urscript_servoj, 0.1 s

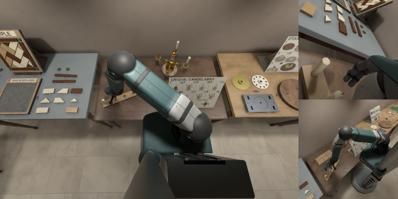R joints -55 63 101 -21 0, 368 473 127, 0 0 -100, 57 82 0, 48, tips 15 16 124, 24 78 125, 6 78 126. Torso joints 823. Base. Head 0 69. Camera -4 173 988, 36 0 -93, 0 -100 0
servoj([-0.9662, 1.1009, 1.7657, -0.3658, -0.0002])
rq_move(128)
set_thumb([0.015, 0.016, 0.124])
set_index([0.024, 0.078, 0.125])
set_middle([0.006, 0.078, 0.126])
set_torso([0.823])
set_base([0.000, 0.000, 0.0000])
set_head([-0.0003, 1.1998])

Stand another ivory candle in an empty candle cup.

servoj([-0.9670, 1.1657, 1.7238, -0.3898, 0.0006])
rq_move(152)
set_thumb([0.015, 0.021, 0.124])
set_index([0.024, 0.074, 0.125])
set_middle([0.006, 0.074, 0.125])
set_base([0.000, 0.000, -0.0001])
set_head([-0.0004, 1.1980])
